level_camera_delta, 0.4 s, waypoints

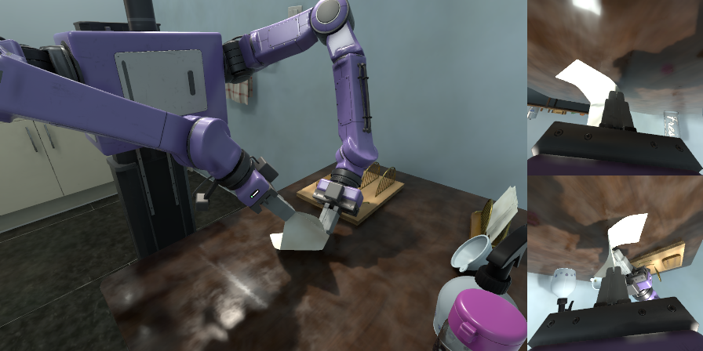R 37 294 428, 64 74 20, -30 -1 96, 1. L 119 383 457, -45 68 -57, 79 0 -62, 2. Base. Camera 419, -1 45 89, 100 1 0

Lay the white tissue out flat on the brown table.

R500500500499500500499 L501500499500504500498 B500500500
